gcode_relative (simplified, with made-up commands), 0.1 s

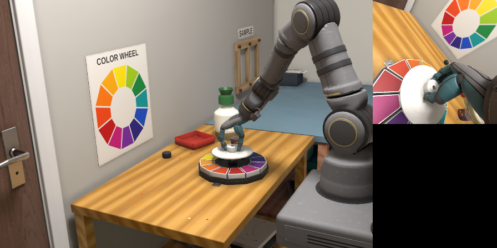R 439 -158 79, -1 0 -100, 99 11 -1, 27, tips 13 18 105, 17 57 105, 3 58 105. Base. Camera -119 1016 552, 50 -82 -29, -86 -51 -6

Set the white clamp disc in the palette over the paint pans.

G91 G1 X-0.2 Y0.0 Z-2.1 A0.0 B0.0 C0.0 S12.3
